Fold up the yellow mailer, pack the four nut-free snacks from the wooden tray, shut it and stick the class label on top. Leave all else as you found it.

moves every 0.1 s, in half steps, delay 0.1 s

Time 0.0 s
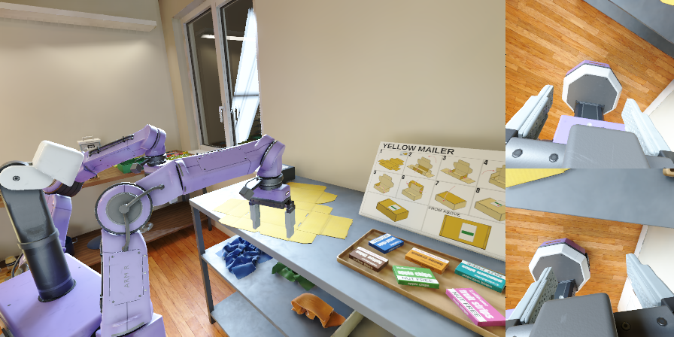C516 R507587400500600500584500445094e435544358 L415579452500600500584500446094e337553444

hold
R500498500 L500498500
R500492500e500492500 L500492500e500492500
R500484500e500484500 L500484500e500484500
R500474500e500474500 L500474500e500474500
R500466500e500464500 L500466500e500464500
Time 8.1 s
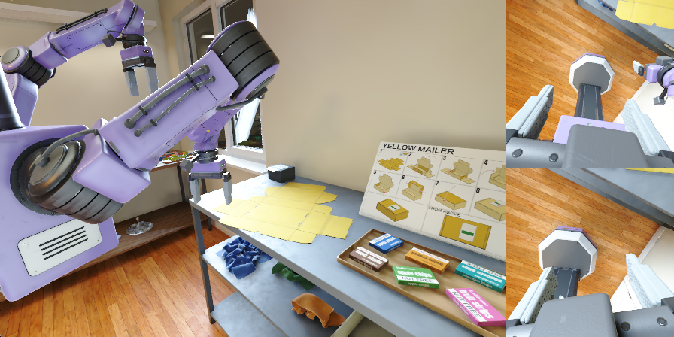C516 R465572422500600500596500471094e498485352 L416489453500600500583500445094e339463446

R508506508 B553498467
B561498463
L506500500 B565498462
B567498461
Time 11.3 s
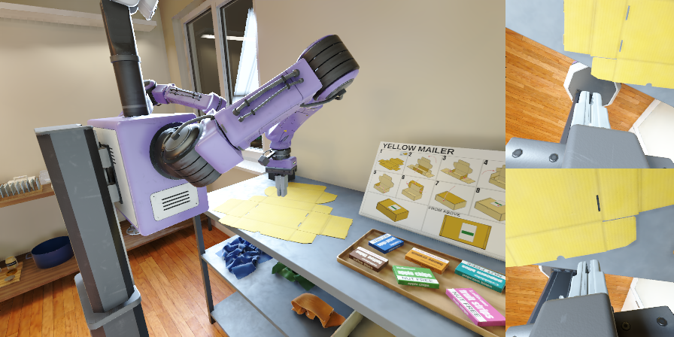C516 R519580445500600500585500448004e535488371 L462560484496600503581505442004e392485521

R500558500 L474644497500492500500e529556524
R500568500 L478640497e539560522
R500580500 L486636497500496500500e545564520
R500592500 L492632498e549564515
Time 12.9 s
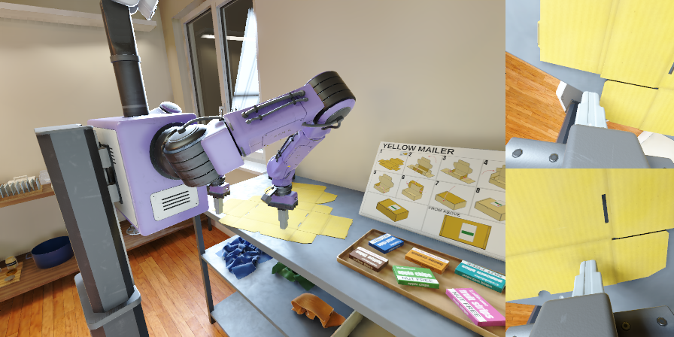C516 R520611445501600500585499448000e539502383 L457612483495600503585505448000e408509527

L512518493
L517506489
L517486489
L518466491e502482496
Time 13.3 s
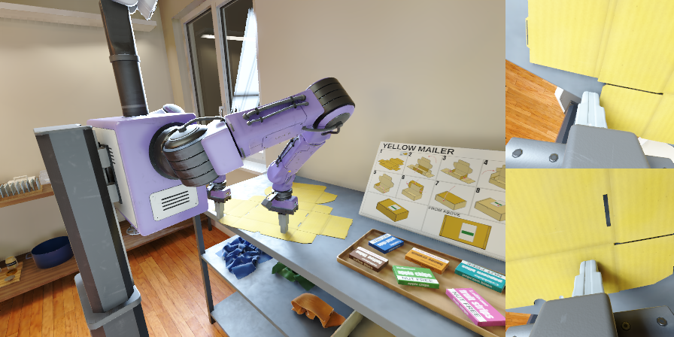C516 R520615445501600500585499448000e539505384 L457615483495600503585505448000e411511527

R500512500500500502500 L521444489500500498500e494472496
L531432484
L541430476
L553436471
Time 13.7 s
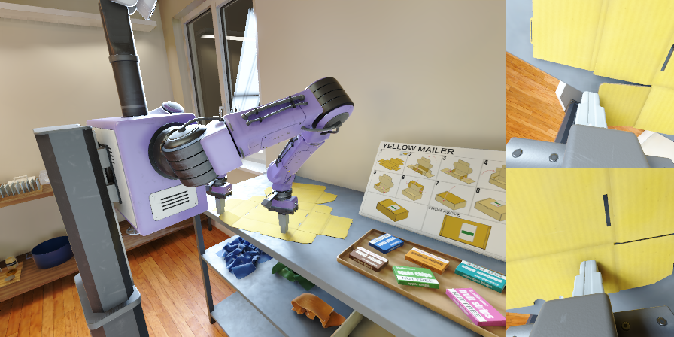C516 R520615445501600500585499448000e539505384 L459609481494600503585506448000e411507526

L562448465
L568462462e549484475
L572478460e557494473
L576492458e565506471
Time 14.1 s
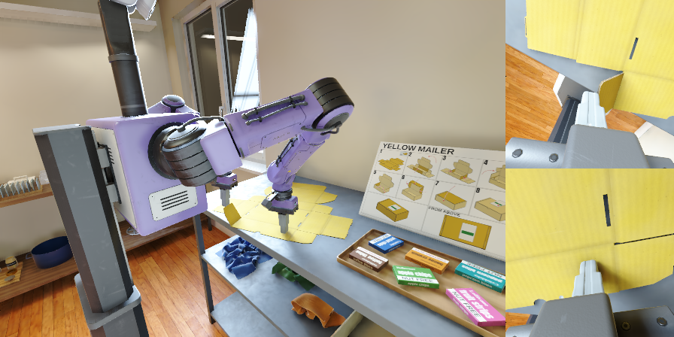C516 R520615445501600500585499448000e539505384 L466599477495600503585506448000e416501522

L576512458496500494500e563520473
L576530458493500488500e555532479
L566554462489500483500e542548490
L558566469487500479500e530556496
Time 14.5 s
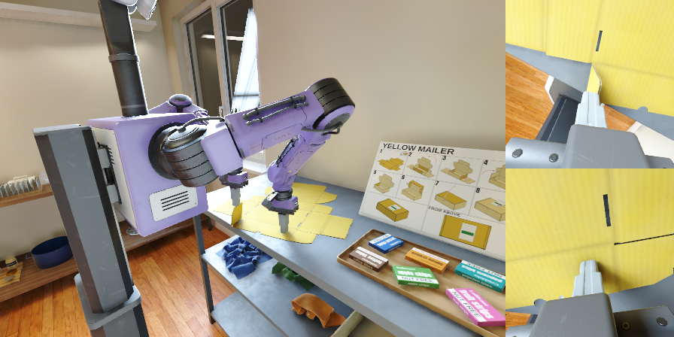C516 R520615445501600500585500448000e539505384 L478598470497600502585503448000e425502518

L545572476487500479500e516560505
L531576482489500479500e508562508
L520566491491500484500
L510552495
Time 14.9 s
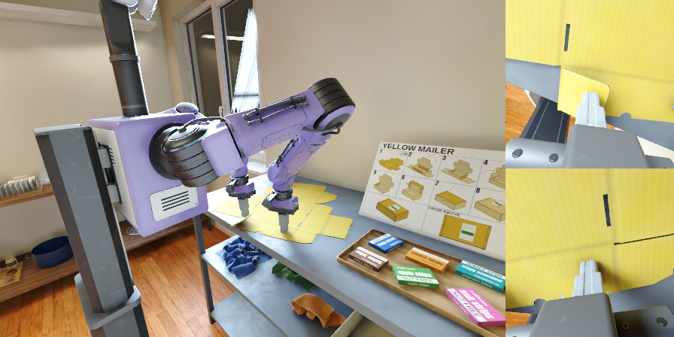C516 R520615445500600500585500448000e539505384 L486608465508600496585491448000e429511518

L504532500
hold
hold
hold
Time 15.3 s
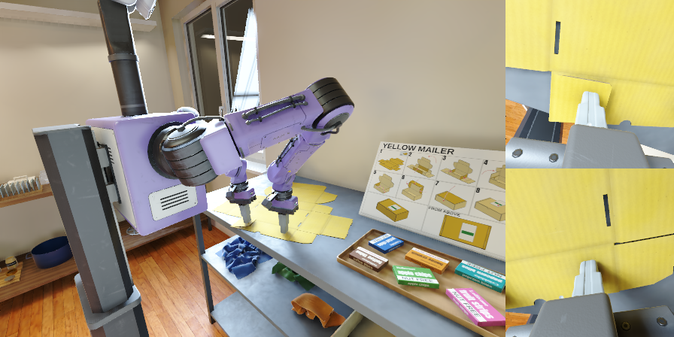C516 R520615445501600500585499448000e539505384 L486613465512599493585486449000e429515519

R508488496
R521466487
R554462467498500498500
R589472447498500496500e510488421
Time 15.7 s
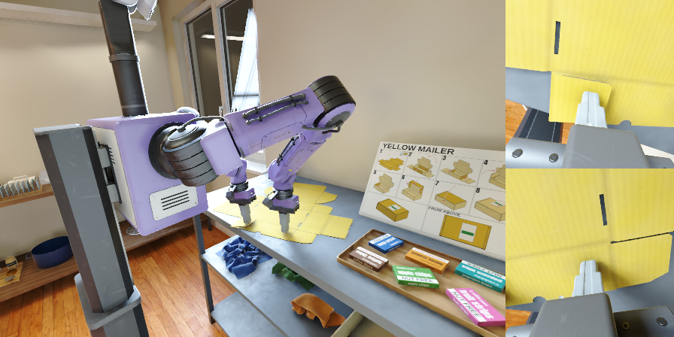C516 R521612444501600500585500448000e539504383 L486613465512599493585486449000e429515519

R615490432496500494500e513506409
R624504427
R609516438496500496500
R586528451
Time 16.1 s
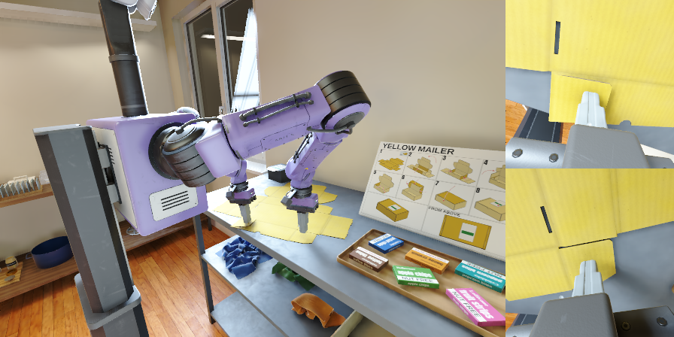C516 R538610434503600499585497448000e541503370 L486613465512599493585486449000e429515519

R551534471498500496500
R525532487
R502522502
R489508511
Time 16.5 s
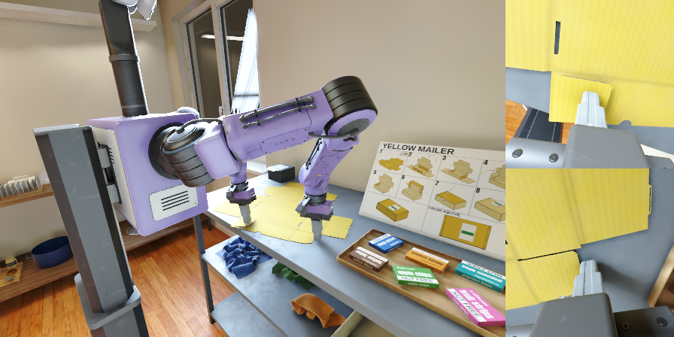C516 R545614428504600498585495448000e542506365 L486613465512599493585486449000e429515519

R485488513
R487468511e496484494
R481448515e493476486
R471434520e491470486
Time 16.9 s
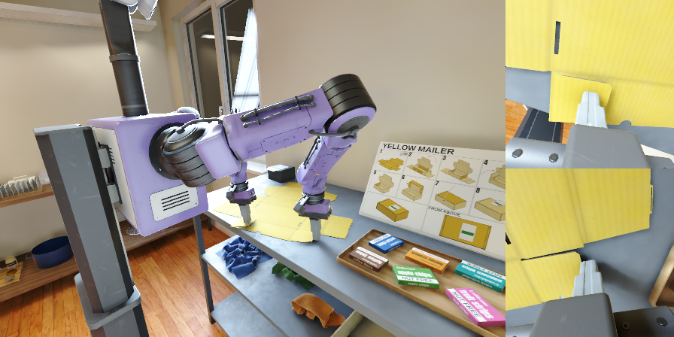C516 R545614429506600497585493448000e541505367 L486613465512599493585486449000e429515519

R459432526e490466495
R450438533
R440452537
R434464542
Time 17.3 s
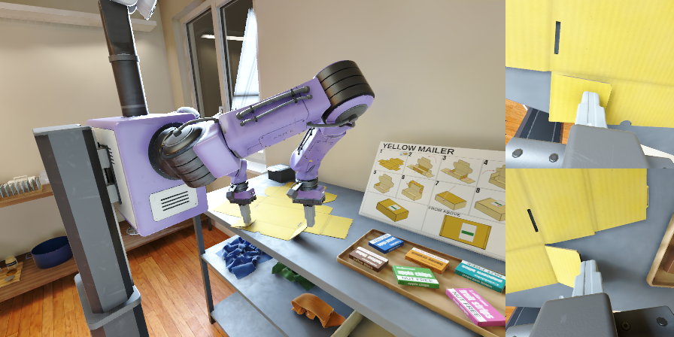C516 R540602432506600496585493448000e540500365 L486613465512599493585486449000e429515519

R430480544
R428496546e493490548
R428514546504500508500
R430532546507498514500
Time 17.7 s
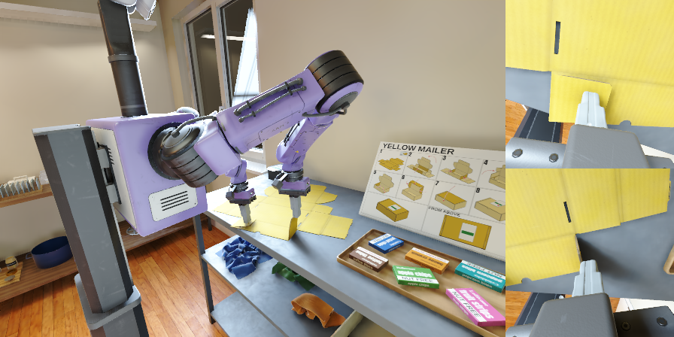C516 R530597438506600497585494448000e538495371 L486613465512599493585486449000e429515519

R438554541509498520500
R448570535511498521500 L500512502
R459574526513500521500 L486482509
R471576518513500519500e518564507 L471446520e459462518
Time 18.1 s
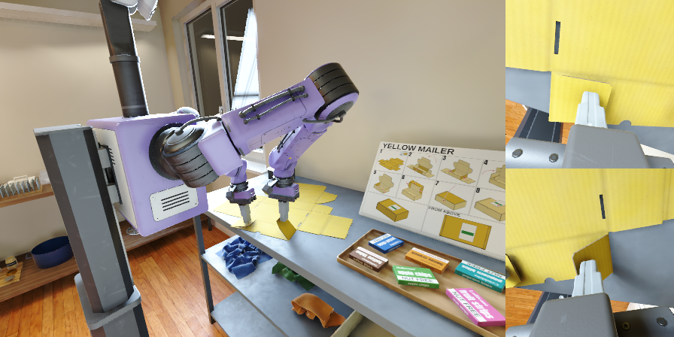C516 R519604445496600502585504448000e538499378 L486613465512599493585486449000e429515519

R483566511511500515500 L452416531502500502500e435440525
R492544504 L434400540504500504500e419432526
R508494494 L421412552504500508500e403438529
R527446481 L411430567507500510500e393454528
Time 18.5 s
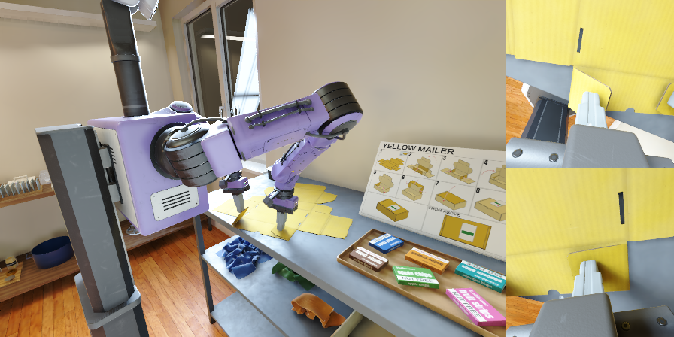C516 R517613447489599507585513449000e541507379 L479601469511599494585487449000e421508522

R549416471498500498500 L407462593505500512500e377478531
R566402462496500494500 L404490615507500512500e363500531
R582412458496500492500 L399512632507500514500e361520525
R600430457493500490500 L401526637507500512500e363530517
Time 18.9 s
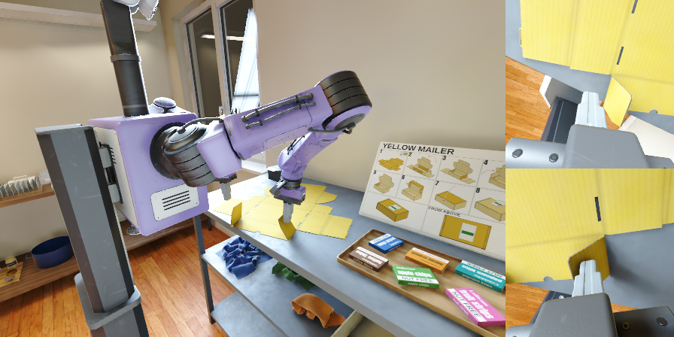C516 R524602442490599507585512448000e541503370 L466595484506600497585493448000e403503527

R624462463493500490500 L415538637507500512500e382534510
R649492468491500490500 L433552634507500512500e416536504
R663514475491500490500 L457566628507500514500e458536504
R669528479493500490500 L474574622507500514500
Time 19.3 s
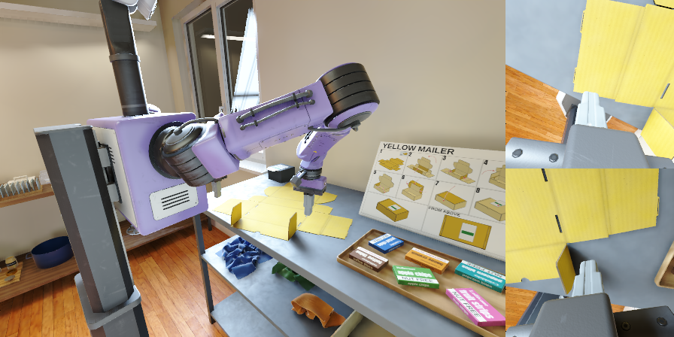C516 R543595437495600504585506448000e540501361 L453601505501600500586499448000e383508530

R662538491493500488500 L487558589
R651550506493500488500
R633564523493500486500
R614570536493500488500e505560590
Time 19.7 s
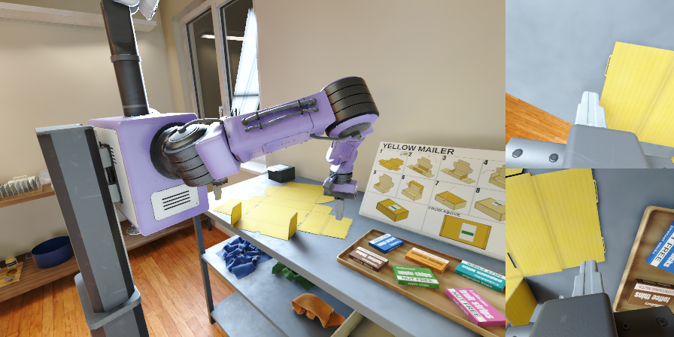C516 R568601435499600500585500448000e542506364 L451610518496600502585505448000e382512530

R580556532495500490500e502552568 L500502502
R545534524
R517514511
hold
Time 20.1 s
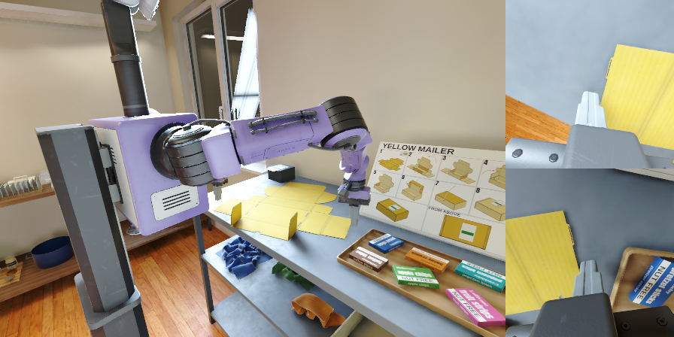C516 R580610440503600497585495448000e542514376 L451610519496600503585505448000e382512530

hold
hold
R500518502 L504516498
R500532502 L508530496
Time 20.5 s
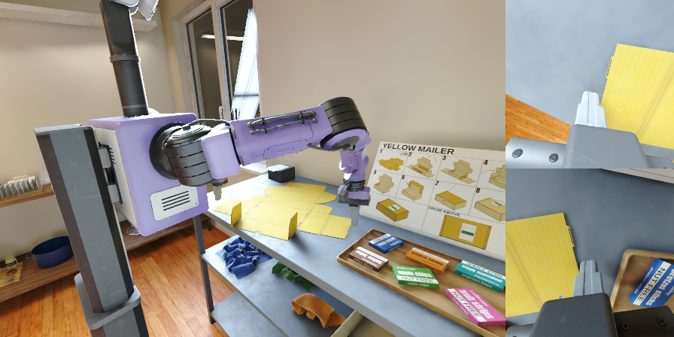C516 R580610440504600497585495448000e542515377 L451610518496600503585505448000e382512530

R498538500 L508536494
R496530502 L506530496
R490518505 L504518498
R482508509
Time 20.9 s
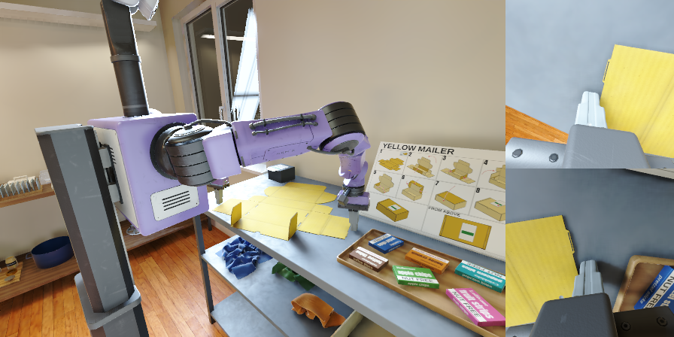C516 R580615440504600497585495448000e542517378 L452615518496600503585505448000e386513531

R477502513
R473500515
R481496513 L500496500
R484490505 L500490502500502500500
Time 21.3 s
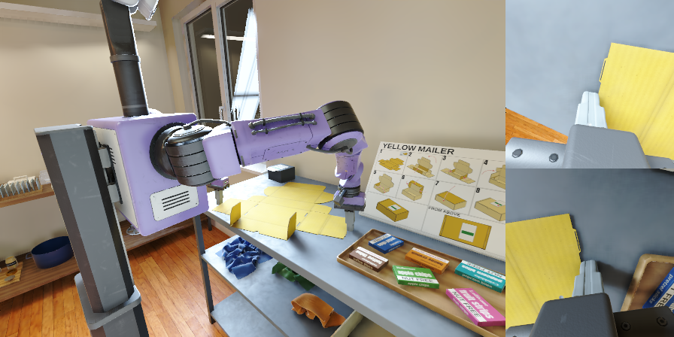C516 R577615442505600497585494448000e542517379 L452615518496600503585505448000e386514531

R472490491502508500500 L505488514500508500500
R454492472502514502500e504478464 L509490528500516498500
R436496455502522502500e503470448 L512494541500522498500
R421498444502528504500e501466442 L517496549498528498500
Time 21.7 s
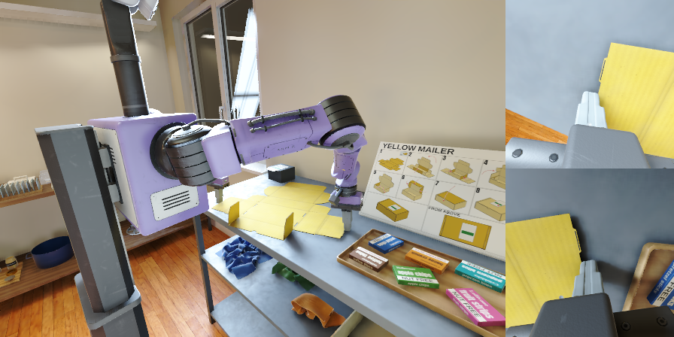C516 R574614439506600497583493444000e542514378 L452614521495600504583506444000e386513531

R413498443502530504500e499466442 L519498553498530498500
R409500443500530504500e497470446 L523498553498532498500
R415498450500528504500 L522496545500528498500
R424496458500524504500 L522494537500524498500
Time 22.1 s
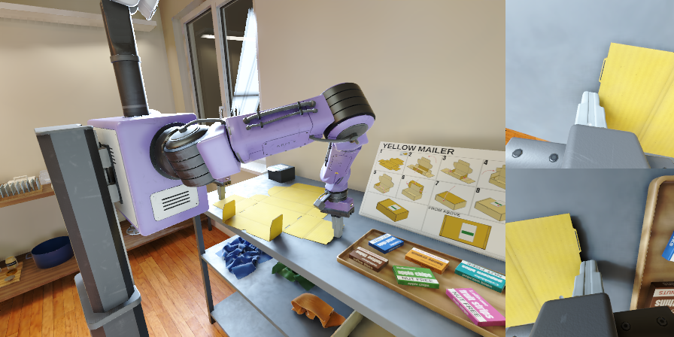C516 R562614430505600496573494432000e542509369 L454614529495600504573506432000e386514531

R445482475500518504500 L519482519500516496500
R462468492 L518468505498510496500e492494498
R474454507 L518454491e492490498
R475448517 L519448481
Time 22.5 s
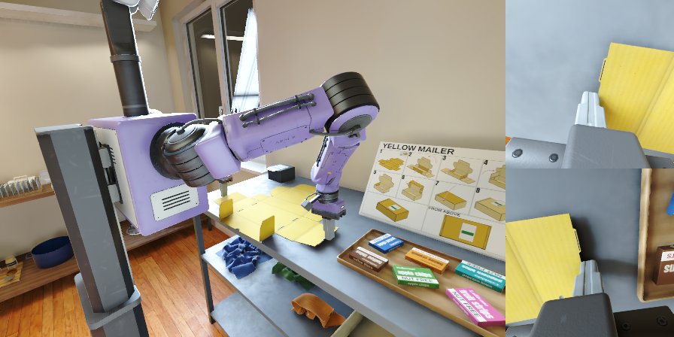C516 R554612426505600495567493426000e541504364 L456612533495600505567507426000e387514531

R473446523 L525446475
R472450530 L528450468
R468456534e492480508 L532456464
R464462538e495484512 L536462460
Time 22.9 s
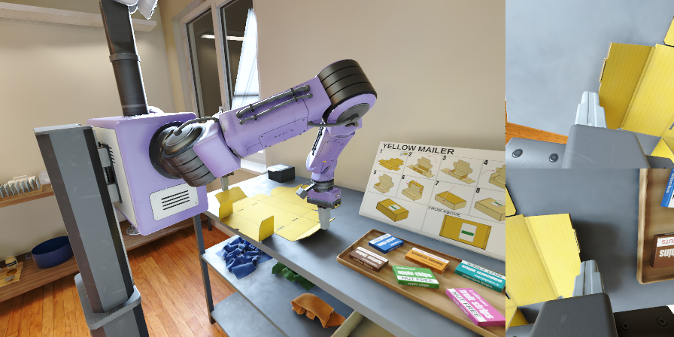C516 R551603428504600495566493425000e540500363 L459603531496600505567506426000e386511530

R462470542 L538468458
R464476538 L536474460
R487484515 L515482485
R512486497 L499488514
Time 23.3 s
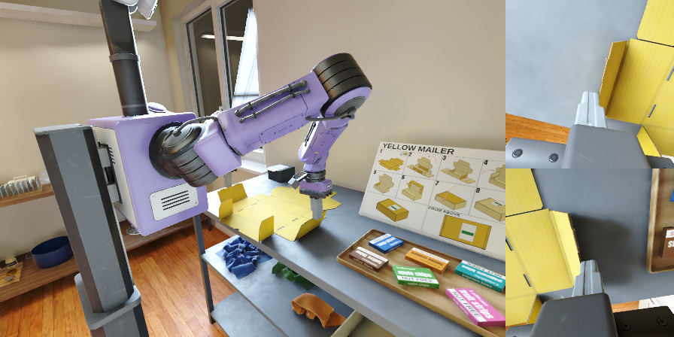C516 R546598433504600495566494425000e539497366 L464598525496600504567506426000e390507530

R541486524 L520492545e510510501
R560482573 L562494565e552512499
R566482619 L600500573e594516495
R564488643 L614506574e610522490
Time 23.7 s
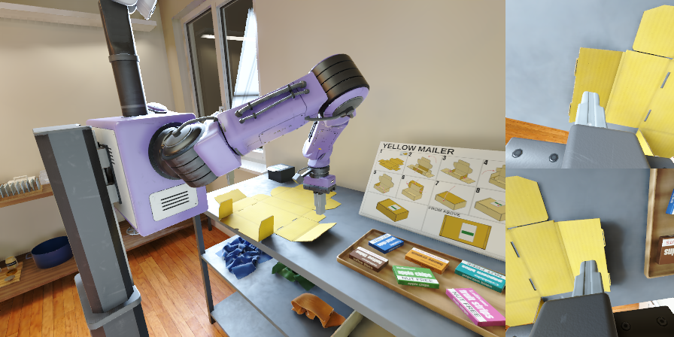C516 R551595439503600496566495425000e539497368 L469596531497600504567505426000e392508530

R534506644502500500500 L605516559
R495524636504500502500 L584524536
R453544625506500502500e476552609 L561538513
R424560620506500504500e469558604 L544550498
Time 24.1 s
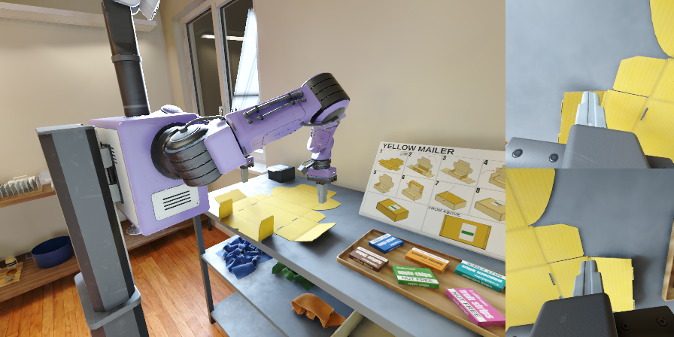C516 R558595458503600495566495425000e537502388 L483598539496600503567505426000e408511528

R408572617506500504500e463564600 L533560488
R408574611506498504500 L527560487
R428558580 L519544487
R456532546 L510524493
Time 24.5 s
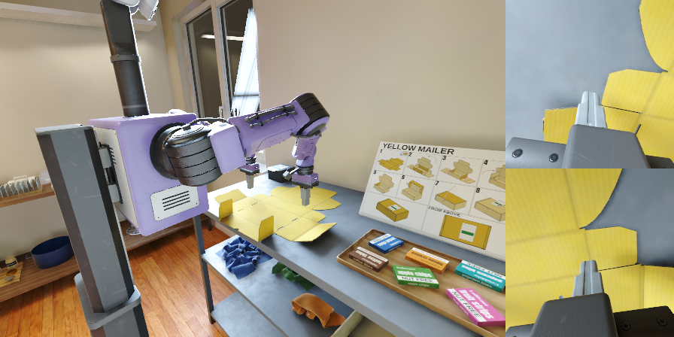C516 R544607479500600498567499425000e532511404 L490607538496600504567505426000e416516526

R481512517504500500500
hold
L500500498
hold
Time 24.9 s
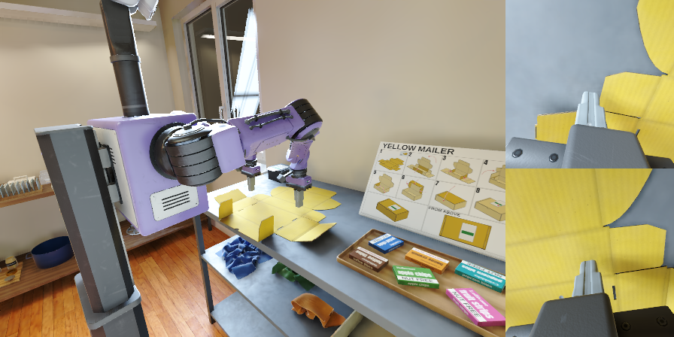C516 R540609482500600500567500426000e529515409 L491609538497600504567505426000e418518525

R500504500 L500504500
R500518500 L502520500
R500536500 L502538500
R500542500500502500500 L504542498
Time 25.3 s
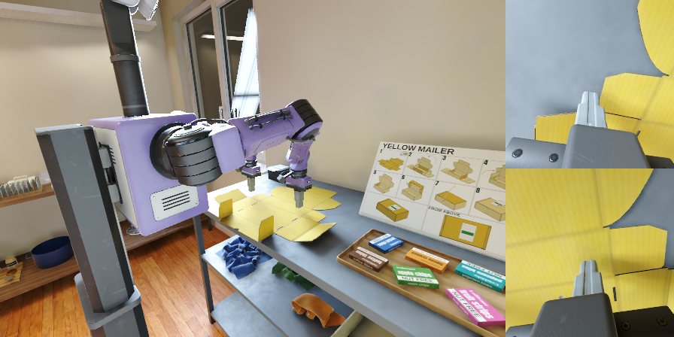C516 R540610483500600500567500426000e529515409 L491610538497600504567505426000e418518525

R500538502 L506534498
R498524500 L510518491
R498512500500500500500 L513506485e510508495
L513486485e506498498
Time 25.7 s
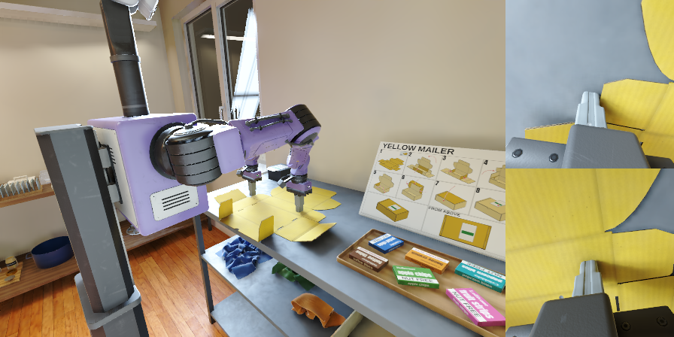C516 R540615483500600500566500425000e529518411 L492615537497600504567505426000e420521524

L513466487e502486500
L517446483e498472500
L525432475e502466498
L534432464
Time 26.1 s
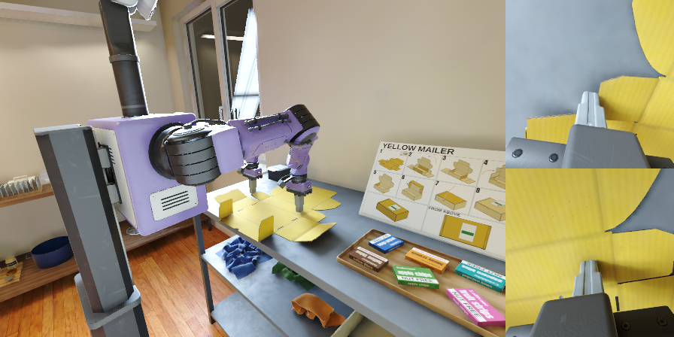C516 R540615483501600500566499425000e529518411 L493611536496600505567506426000e420520524

L542436456
L549448447
L553462443
L557478439
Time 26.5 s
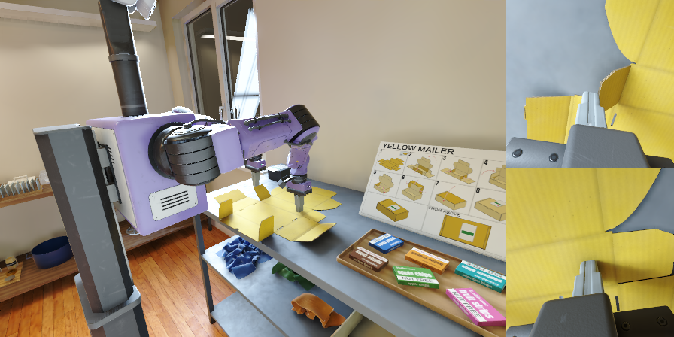C516 R541615483501600500566499425000e528518411 L497601531496600505567506426000e422514523

L559496437e545506474
L561512437496502496500
L559522439491502490500
L553542445485500487500
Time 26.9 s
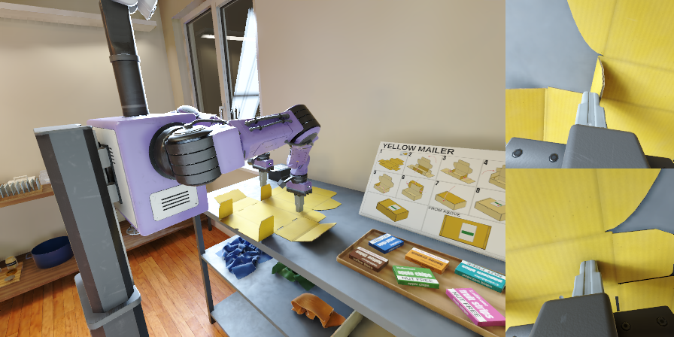C516 R541615483500600500566500425000e529518411 L507599520497600503566504425000e429513518

L546560454483500483500
L534574464481500483500
Re500508502 L525578475483500483500e500560502
L513566487487500489500
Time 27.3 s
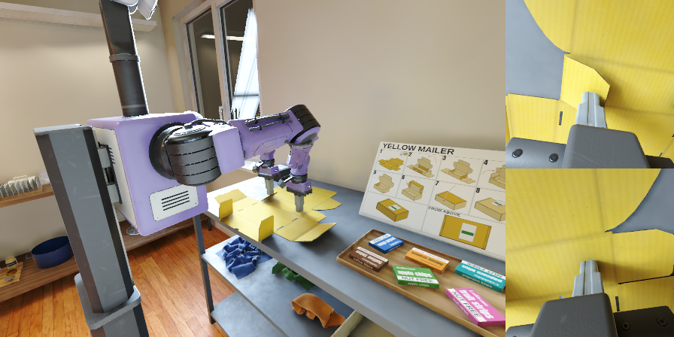C516 R541615483500600500566500425000e529518411 L513607512505600494566492425000e433519516

L506552496492500492500
hold
L502520502
hold
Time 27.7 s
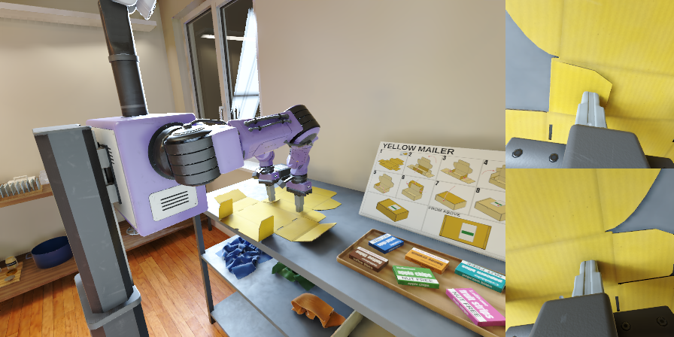C516 R541615483501600500566500425000e529518411 L514613511510599490566486426000e433525517

hold
hold
R504488494
R515466483498500500500
R544462454e530464454
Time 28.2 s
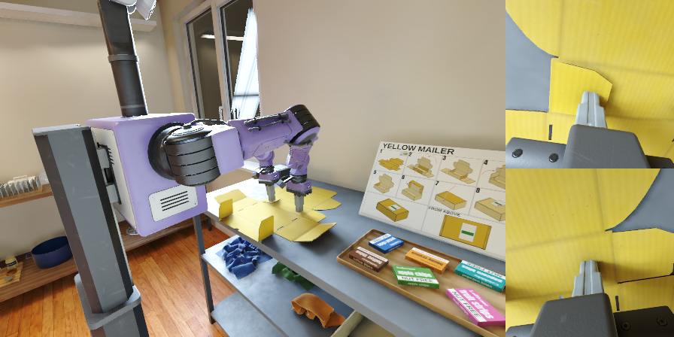C516 R540614482500600500566500425000e529518411 L514613511510599489566486426000e433526517

R572472426496500498500e537466438
R591492403494500496500e542478426
R599506397494500496500e540490424
R585518409494500496500
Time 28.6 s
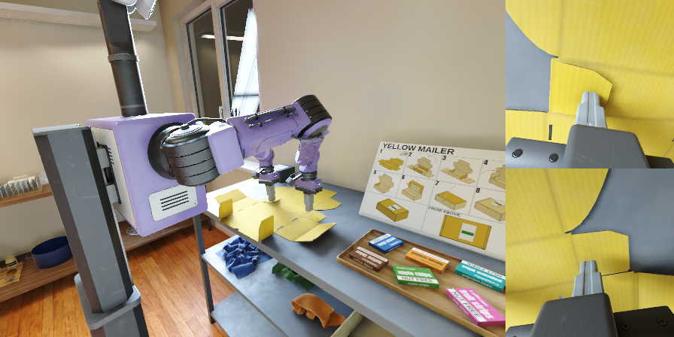C516 R550610471502600499566497425000e533513402 L514613511510599489566486426000e433526517

R566530430
R542534460
R521534483
R502522504
